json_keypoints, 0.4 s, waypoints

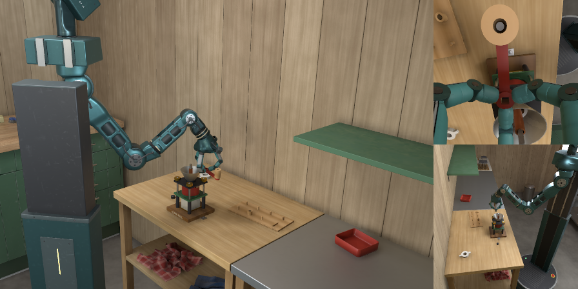R 283 -435 1060, 0 0 -100, -23 97 0, 17, tips 0 -18 136, 15 8 136, -13 8 136. Base. Camera -1406 -672 1766, 94 11 -33, 12 -99 2
{"arm": {"points": [283.1, -434.7, 1179.8, 287.1, -452.4, 1059.7, 278.5, -416.7, 1059.8], "thumb": [0.0, -18.1, 135.5], "index": [14.6, 8.4, 136.2], "middle": [-13.0, 7.5, 135.6]}, "base": [0.0, 0.0, 0.000]}

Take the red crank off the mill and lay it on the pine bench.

{"arm": {"points": [246.4, -477.4, 1106.0, 247.5, -488.5, 986.0, 244.4, -466.8, 986.0], "thumb": [0.0, -7.2, 128.6], "index": [-2.4, -0.6, 123.3], "middle": [1.9, -0.4, 123.6]}, "base": [0.1, 0.0, 0.001]}
